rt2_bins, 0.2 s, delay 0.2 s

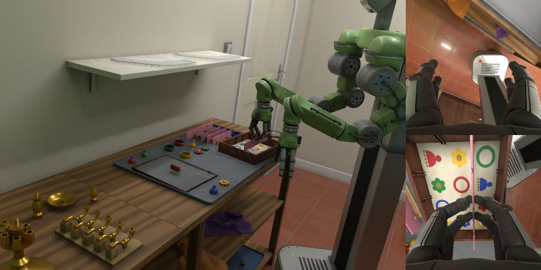R 434 -98 93, -4 -6 -100, -81 58 0, 0, tips 18 -7 146, 18 7 146, -18 7 146, -18 -7 146. L 363 218 85, 0 0 -100, 0 -100 0, 126, tips 18 74 147, 18 -74 147, -18 -74 147, -18 74 147. Base. Camera 673 1606 657, 2 -94 -33, -99 -6 11

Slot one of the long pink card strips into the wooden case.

0 128 127 119 129 126 128 255 128 128 128 128 128 128 128 128 128 128 128 128 128 128 128 128 128 128 0 128 128 128 128 128 128 128 128 128 128 128 128 128 128 128
